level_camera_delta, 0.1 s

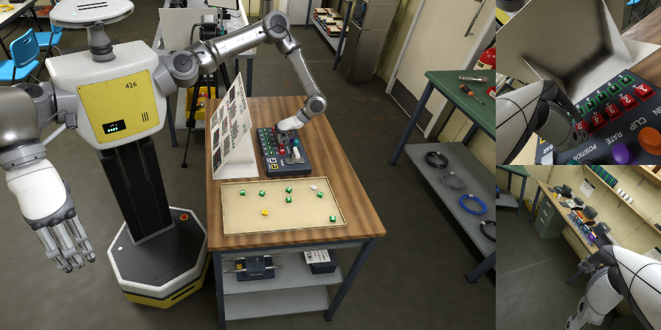R -299 476 312, 0 100 0, 57 0 -82, 104, tips 9 -10 133, 25 112 135, 7 113 135, -11 113 131. L 171 830 1021, -5 100 0, 99 5 14, 5, tips 16 -35 134, 17 -64 135, 7 -49 68, -12 -47 60. Base. Camera 899, 2 69 73, 100 -3 0

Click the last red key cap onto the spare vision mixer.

R500500500 L499501500500499500495t505464483i506535481m500500500r500500500 B500500500
